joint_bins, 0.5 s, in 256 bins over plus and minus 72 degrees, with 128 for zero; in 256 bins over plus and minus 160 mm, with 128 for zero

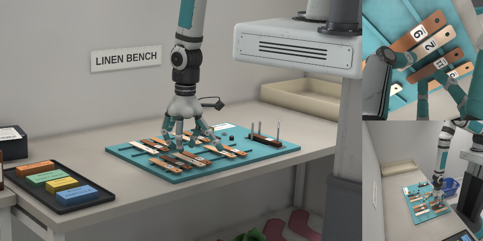R joints 6 59 113 -1 8 -82, 476 -42 69, 0 0 -100, 23 97 0, 38, tips 0 -27 147, 113 -37 129, 15 22 146, -16 22 147, -112 -36 129. Torso joints 860. Camera -512 1264 596, 59 -77 -27, -79 -61 3

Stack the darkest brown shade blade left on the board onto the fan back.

121 132 124 128 127 135 61 128 128 128 128 128 128 128 128 128 128 128 128 128 128 128 128
